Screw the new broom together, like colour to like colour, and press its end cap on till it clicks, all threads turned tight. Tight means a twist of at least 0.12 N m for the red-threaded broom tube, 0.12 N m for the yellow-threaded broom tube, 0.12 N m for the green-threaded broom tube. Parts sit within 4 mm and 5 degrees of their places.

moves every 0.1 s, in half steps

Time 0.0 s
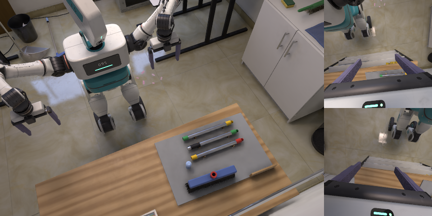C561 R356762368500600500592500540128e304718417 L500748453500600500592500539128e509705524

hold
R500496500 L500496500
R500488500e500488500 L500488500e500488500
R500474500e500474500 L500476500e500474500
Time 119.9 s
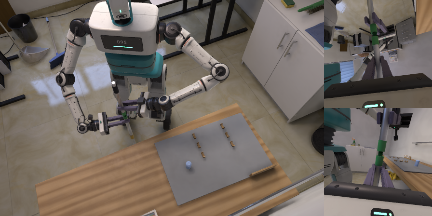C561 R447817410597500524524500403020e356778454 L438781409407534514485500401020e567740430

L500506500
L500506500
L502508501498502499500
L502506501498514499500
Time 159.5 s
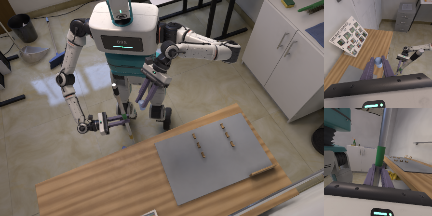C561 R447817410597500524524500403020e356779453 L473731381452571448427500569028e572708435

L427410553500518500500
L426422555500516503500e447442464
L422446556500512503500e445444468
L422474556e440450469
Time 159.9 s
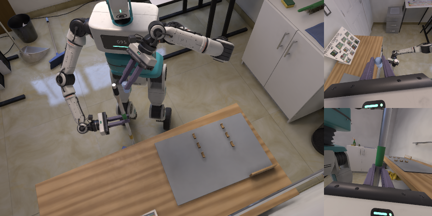C561 R447817410597500524524500403020e357778453 L457713393445571455436500577028e560695426

L427494553500502500500e441458473
L436502545e446464480
L453504533e462476486
L473506519
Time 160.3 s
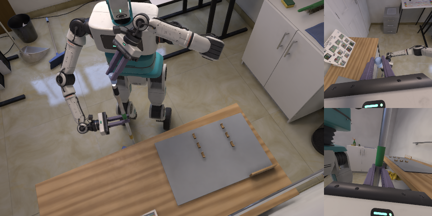C561 R447817410597500524524500403020e357778453 L440712405445571456438500578028e548687421

L489504509
L496500505
hold
L500500500
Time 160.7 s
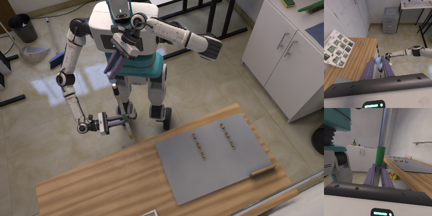C561 R447817410597500524524500403020e357778453 L439712406445571456438500578028e546686421

hold
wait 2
L502510501
L502522501502500501500
L502524501
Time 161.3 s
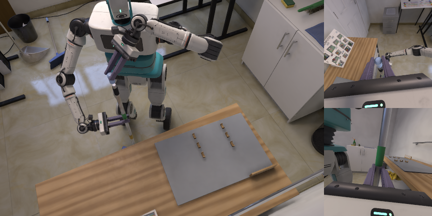C561 R447817410597500524524500403020e357778453 L439714406445571456438500578028e547688420

L500520500
L500516500
L500514500
L500512500
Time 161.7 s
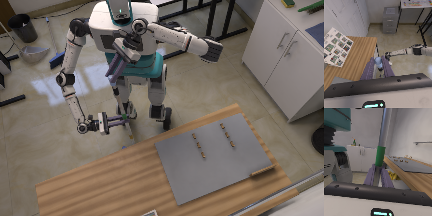C561 R447817410597500524524500403020e357778453 L439718406444571456438499578028e548690420

L500510500
L500510500
L502512501
L502512501
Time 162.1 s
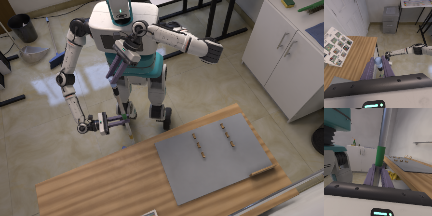C561 R447817410597500524524500403020e357778453 L439721406444571456438499578028e548691419

L500510500
hold
L500502500
hold
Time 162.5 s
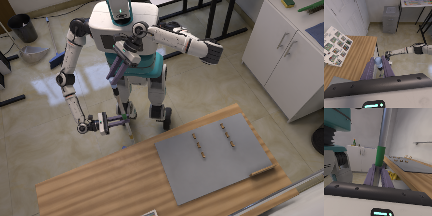C561 R447817410597500524524500403020e357778453 L439722406444571456438499578028e548691419

hold
L499506502
L499512502
R500498500 L500514500
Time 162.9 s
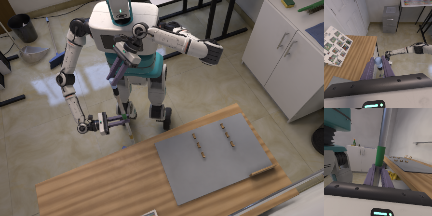C561 R447817410597500524524500403020e357778453 L439724406444571456438499578028e548692419

R500496500 L500514500
R500494500 L500514500
R500490500 L502516501
R501484498 L502518501
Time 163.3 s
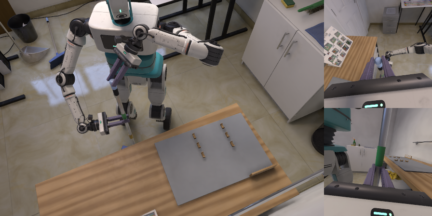C561 R446818410597500524524501403020e356778454 L439725406444570456438500578028e549693419

R504480498 L502520501
R503478497 L502524501
R503476497 L502528504
L502530504
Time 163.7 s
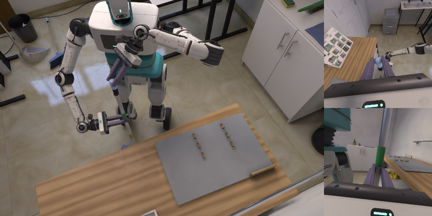C561 R446817411597502524524501403021e355778454 L439724406442568455438499578028e549694419

hold
hold
L502530504
R503486497 L502524504
R503492497 L502518504e497494500
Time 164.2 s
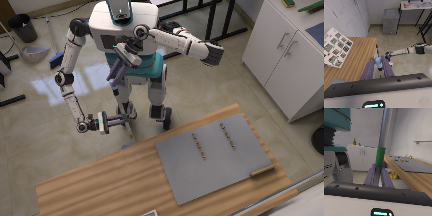C561 R446816410597502524524501403020e355777454 L439724406442568455438500578028e549693419

R501498498 L502512504
R497504500 L502504504
R497504500 L502498501
L500494500
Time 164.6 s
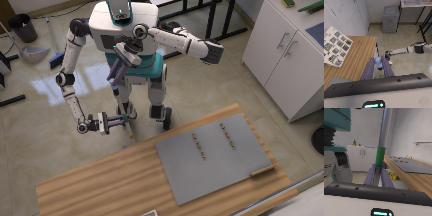C561 R447816410597501525525500403020e356778453 L439725406444570456438500578028e549692419

hold
hold
hold
hold
L500500500500500500500
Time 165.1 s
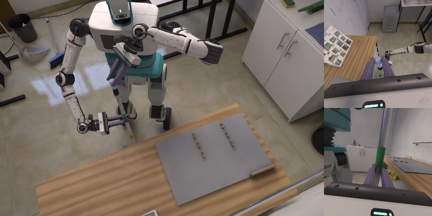C561 R447816410597500524524500403020e356778453 L439724406444571456438500578028e548692419

hold
hold
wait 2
L502496501500500500532
hold
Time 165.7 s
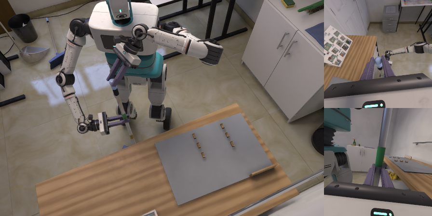C561 R447817410597500524524500403020e356778453 L439725406444571457438500579028e548692419

hold
hold
hold
hold
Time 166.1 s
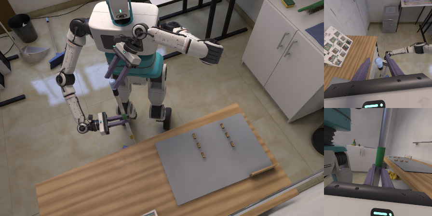C561 R447817410597500524524500403020e357778454 L439724406444571456438500579060e548692419

L503498503
L508490507
L518478510
L528470514
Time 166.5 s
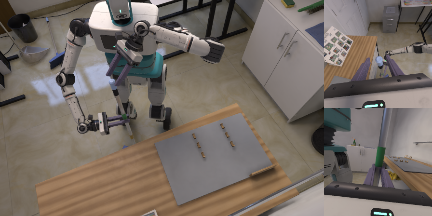C561 R447817410597500524524500403020e357778454 L442721408444571456438500579060e550691420

R500492500 L540468509
R500478500 L556470493500500500500
R500454500 L569476475
R500426500 L579488452
